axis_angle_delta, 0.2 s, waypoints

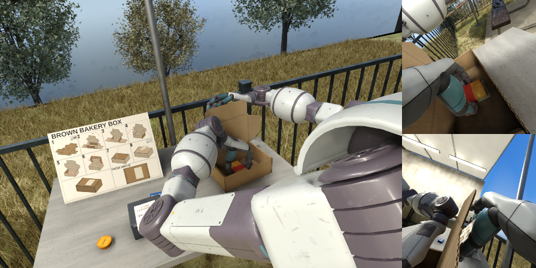R 848 12 225, -18 81 -56, 8 58 81, 119, tips 21 -14 152, 30 129 154, 6 130 154. L 728 4 31, -1 1 -100, -3 100 1, 63, tips 21 -16 153, 30 -99 154, 6 -100 155. Base. Camera -52 454 722, 82 -30 -49, -40 -91 -10

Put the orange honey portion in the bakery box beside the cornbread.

right position: 0.0 0.0 0.0; thumb: 0.0 0.0 0.0; index: 0.0 0.0 0.0; middle: 0.0 0.0 0.0
left position: 0.0 0.0 0.0; gripper: 6.6; thumb: 0.0 0.1 0.0; index: 0.0 -0.1 0.0; middle: 0.0 -0.1 0.0
base: 0.0 0.0 0.0
